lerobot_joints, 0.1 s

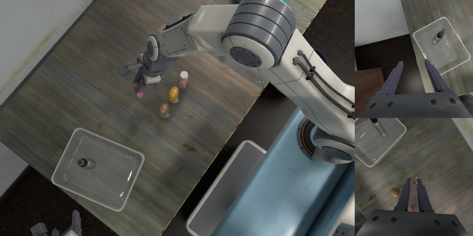R joints -9 46 104 50 20 91, 769 -48 898, 23 29 -93, 78 -62 0, 16. L joints 36 37 121 79 18 59, 681 381 920, 42 -8 -90, -18 -98 0, 60. Torso joints 758. Camera 511 107 1804, 11 -16 -98, -81 -59 0
{"right_j1.pos": -8.6, "right_j2.pos": 46.4, "right_j3.pos": 104.1, "right_j4.pos": 49.7, "right_j5.pos": 19.6, "right_j6.pos": 91.2, "right_grip.pos": 21, "left_j1.pos": 35.7, "left_j2.pos": 37.4, "left_j3.pos": 120.9, "left_j4.pos": 79.0, "left_j5.pos": 18.3, "left_j6.pos": 58.6, "left_grip.pos": 75, "t1.pos": 758.3}

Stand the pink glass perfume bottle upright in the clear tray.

{"right_j1.pos": -17.3, "right_j2.pos": 46.7, "right_j3.pos": 103.1, "right_j4.pos": 48.1, "right_j5.pos": 19.2, "right_j6.pos": 94.9, "right_grip.pos": 0, "left_j1.pos": 35.7, "left_j2.pos": 37.4, "left_j3.pos": 120.9, "left_j4.pos": 79.0, "left_j5.pos": 18.3, "left_j6.pos": 58.6, "left_grip.pos": 75, "t1.pos": 758.4}
